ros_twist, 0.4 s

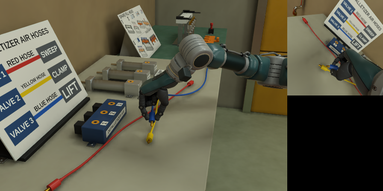R 543 -314 924, 4 -2 -100, 100 -9 4, 4, tips 16 33 124, 19 60 125, 6 45 63, -10 43 56, -22 42 50. Base. Camera 484 447 1332, 10 -91 -41, -99 -10 -1

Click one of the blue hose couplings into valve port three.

twist: {linear: {x: 0.098, y: -0.066, z: 0.038}, angular: {x: -0.72, y: 0.05, z: 0.08}}
gripper: {position: 0.000}
thumb: {thumb_x: 0.003, thumb_y: 0.001, thumb_z: 0.000}
index: {index_x: 0.000, index_y: 0.000, index_z: 0.000}
middle: {middle_x: 0.000, middle_y: 0.000, middle_z: 0.000}
ring: {ring_x: 0.000, ring_y: 0.000, ring_z: 0.000}
little: {little_x: 0.000, little_y: 0.000, little_z: 0.000}
cmd_vel: {linear: {x: 0.000, y: 0.000}, angular: {z: 0.000}}
